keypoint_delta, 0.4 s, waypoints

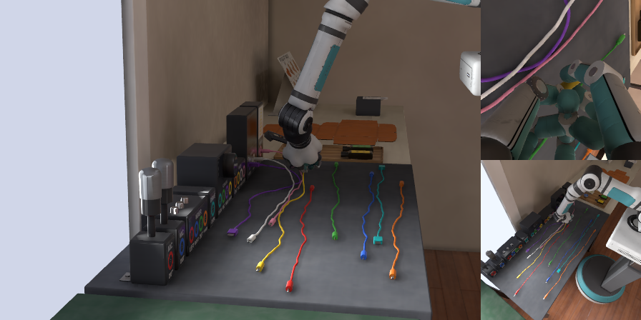R 183 474 2049, 18 69 71, 97 -23 -3, 15, tips 0 13 126, 14 -7 146, 7 14 146, 14 -10 104, 22 8 81. Base. Camera 519, 0 21 98, 100 0 0

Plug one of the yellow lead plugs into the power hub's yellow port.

R509489476440504490454500515t500515474i490518490m501479490r498493489l498498513 B500500500
